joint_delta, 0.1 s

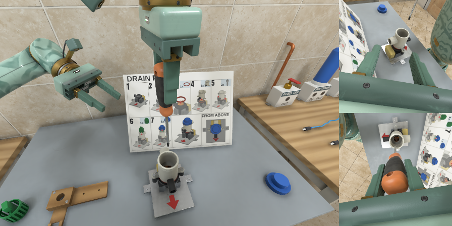R joints 137 3 -86 80 -100 125 -81, 416 48 357, -1 0 -100, 88 48 0, 33. L joints 93 58 -69 84 -69 106 -108, 503 224 262, -23 -85 -47, -97 26 0, 54. Torso joints 240. Base. Head 8 39. Camera 194 11 486, 77 10 -63, 13 -99 0

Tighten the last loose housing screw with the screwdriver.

R499479492497516476280490 B500500500
